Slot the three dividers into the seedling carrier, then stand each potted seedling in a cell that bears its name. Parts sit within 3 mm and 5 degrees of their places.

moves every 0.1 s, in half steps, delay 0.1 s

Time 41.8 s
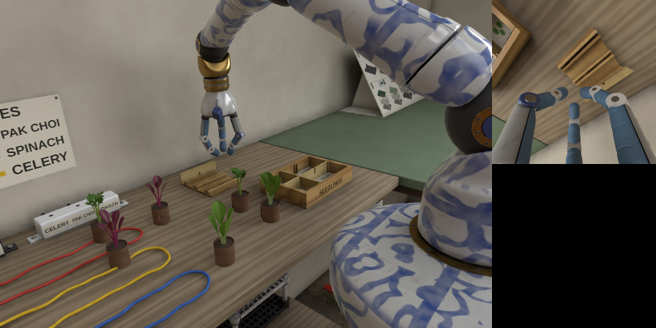C522 R477581470502600501415501553022t500481647i517509647m484510647e512493403

R460512521499530504500
R461516519499524502500
R472516513501516503500
R485512507
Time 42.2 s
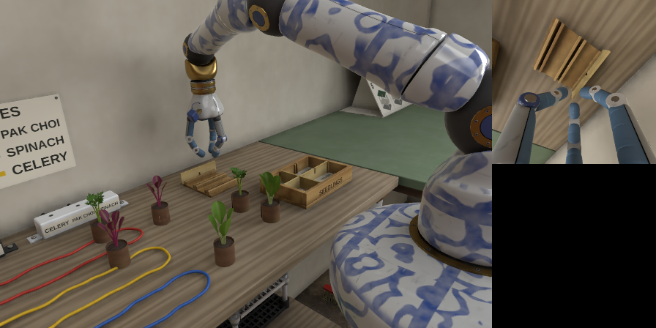C522 R468584475501600500428501569022t500481647i517509647m484510647e510503407

R495506502
hold
hold
hold
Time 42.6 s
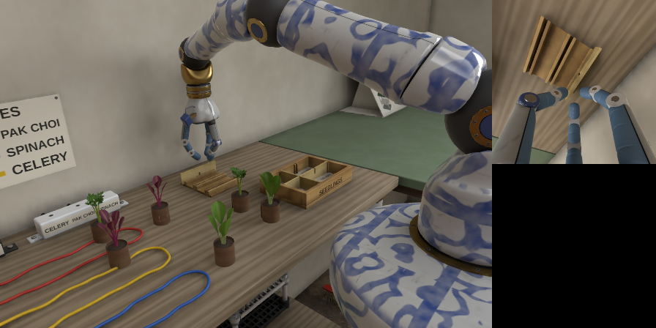C522 R467585475500600500429500570022t500481647i517509647m484510647e509504408

hold
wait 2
R502510501t500503500i497499500m503498500
R499522502498500499500t500505500i496498500m504497500
R499526502t500505500i496498500m505497500
